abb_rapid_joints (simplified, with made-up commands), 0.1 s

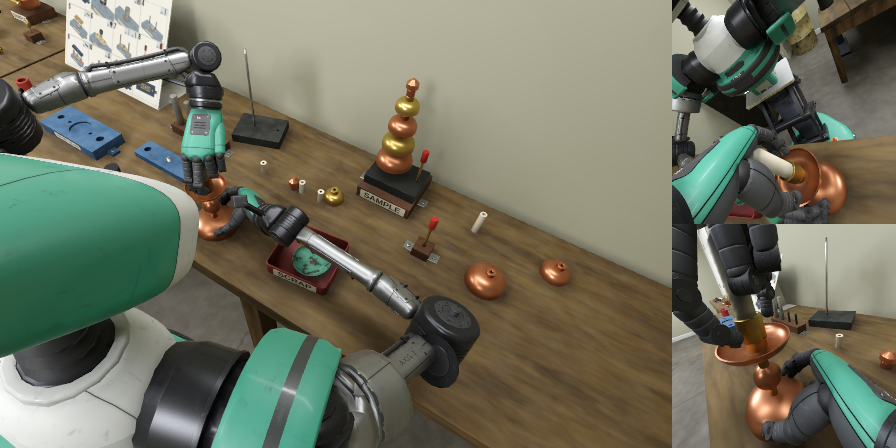R joints 66 37 -79 109 -131 28 -108, 458 109 30, -20 72 -66, 93 34 10, 69, tips 17 5 125, 24 86 126, 7 92 126, -10 41 60, -22 41 55. L joints 110 31 -97 77 133 -109 -114, 456 123 152, 0 0 -100, 97 25 0, 51, tips 15 -14 125, 24 -80 126, 6 -80 125, -10 -40 66, -21 -39 60. Torso joints 228. Base. Camera -11 -249 717, 61 12 -79, 27 -96 6
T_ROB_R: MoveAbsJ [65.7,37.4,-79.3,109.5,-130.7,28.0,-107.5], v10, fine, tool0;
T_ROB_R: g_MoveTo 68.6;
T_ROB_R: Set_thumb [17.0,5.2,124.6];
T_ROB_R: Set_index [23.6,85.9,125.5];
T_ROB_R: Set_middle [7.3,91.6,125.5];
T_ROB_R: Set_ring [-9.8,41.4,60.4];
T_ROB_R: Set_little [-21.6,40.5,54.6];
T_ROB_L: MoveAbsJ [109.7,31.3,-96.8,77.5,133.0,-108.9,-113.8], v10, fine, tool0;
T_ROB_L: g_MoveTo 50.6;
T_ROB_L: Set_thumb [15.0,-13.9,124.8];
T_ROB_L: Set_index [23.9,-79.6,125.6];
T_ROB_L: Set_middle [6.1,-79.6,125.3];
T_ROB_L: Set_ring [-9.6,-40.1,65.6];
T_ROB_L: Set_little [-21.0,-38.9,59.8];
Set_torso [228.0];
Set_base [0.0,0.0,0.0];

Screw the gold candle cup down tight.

T_ROB_R: MoveAbsJ [68.1,40.3,-79.4,111.2,-126.3,28.1,-109.5], v150, fine, tool0;
T_ROB_R: g_MoveTo 59.3;
T_ROB_R: Set_thumb [14.3,11.1,124.7];
T_ROB_R: Set_index [23.6,85.7,125.5];
T_ROB_R: Set_middle [6.3,84.6,124.5];
T_ROB_R: Set_ring [-9.8,42.4,58.4];
T_ROB_R: Set_little [-21.6,40.5,52.6];
T_ROB_L: MoveAbsJ [112.0,30.3,-94.5,75.4,134.8,-112.5,-112.0], v200, fine, tool0;
T_ROB_L: g_MoveTo 50.5;
T_ROB_L: Set_thumb [14.9,-14.1,124.8];
T_ROB_L: Set_index [23.8,-80.1,125.5];
T_ROB_L: Set_ring [-9.7,-40.4,65.7];
T_ROB_L: Set_little [-20.7,-38.9,60.0];
Set_base [0.1,-0.1,0.0];
